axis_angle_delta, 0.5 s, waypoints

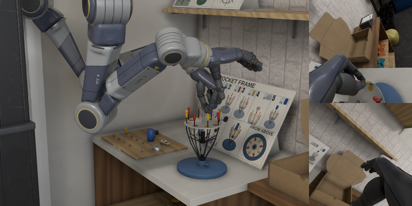R 379 -360 377, 57 -9 -82, 81 -14 58, 96, tips 15 -12 123, 21 106 124, 4 106 125, -13 107 122, -28 104 102. L 506 -137 232, 0 -1 -100, -46 89 -1, 0, tips 14 -42 124, 17 -50 125, 6 -44 72, -10 -40 64, -22 -40 58. Base. Camera -487 -1110 597, 60 76 -24, 78 -62 0

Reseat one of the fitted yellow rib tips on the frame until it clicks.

right position: 0.1 0.0 0.0
left position: -0.1 0.2 -0.6; rotation: 0.68 0.73 -0.11 0.5; thumb: 0.2 -0.6 -0.2; index: 0.1 0.6 -0.2; middle: 0.0 0.0 0.0; ring: 0.0 0.0 -0.1; little: 0.0 0.0 0.0
base: 0.0 0.0 0.0
